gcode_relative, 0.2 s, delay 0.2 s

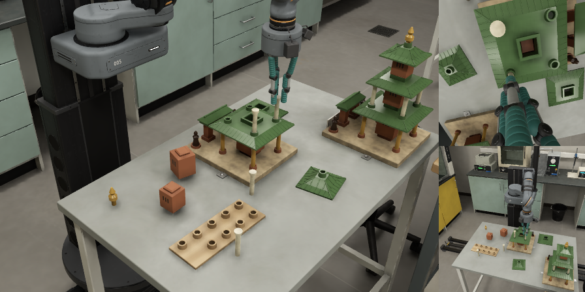R 525 219 195, 1 1 -100, -86 -51 -1, 17. Camera 1225 -765 856, -56 60 -57, 73 68 0

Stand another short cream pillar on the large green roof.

G91 G1 X0.0 Y0.0 Z0.0 A0.0 B0.0 C0.0 S30.6
